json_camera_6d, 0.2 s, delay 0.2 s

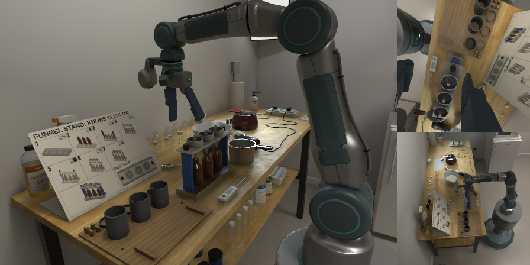R -78 -49 847, 1 94 35, -83 -19 52, 90. Base. Camera 484, -4 -96 -29
{"arm": {"position": [-0.078, -0.049, 0.847], "rotation": [-0.554, 0.297, -0.777, -0.832, -0.188, 0.522], "gripper": 0.090}, "base": [0.000, 0.000, 0.000]}

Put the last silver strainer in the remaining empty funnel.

{"arm": {"position": [-0.081, -0.049, 0.845], "rotation": [-0.554, 0.292, -0.780, -0.833, -0.187, 0.521], "gripper": 0.090}, "base": [0.000, 0.000, 0.000]}
